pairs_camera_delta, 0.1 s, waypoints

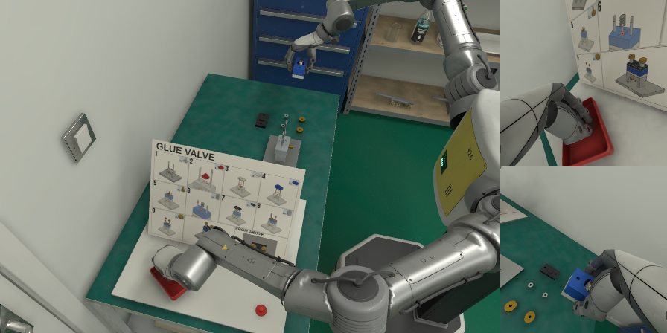R 183 -361 1314, -4 71 71, -97 -19 14, 37, tips 14 23 134, 24 76 135, 6 76 135, -11 76 131. L -201 289 970, -2 64 77, 77 50 -40, 2, tips 17 -40 135, 25 -58 135, 6 -58 136, -11 -53 132. Base. Camera 963, 2 -64 -77

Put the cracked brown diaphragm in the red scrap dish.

R: position x=+0 y=+0 z=+0 rotation rx=+0.3 ry=+0.2 rz=+0.1 grip=-14 thumb thumb_x=-1 thumb_y=+23 thumb_z=-6 index index_x=-1 index_y=-13 index_z=-3 middle middle_x=+0 middle_y=-6 middle_z=-2 ring ring_x=-1 ring_y=-4 ring_z=-1 | L: position x=+0 y=+0 z=+0 rotation rx=-0.5 ry=+0.0 rz=-0.1 grip=+1 thumb thumb_x=+0 thumb_y=+0 thumb_z=-1 index index_x=+0 index_y=-1 index_z=+0 middle middle_x=+0 middle_y=-1 middle_z=+0 ring ring_x=+0 ring_y=-1 ring_z=+0 | base forward=+0 left=+0 turn_left=+0.0
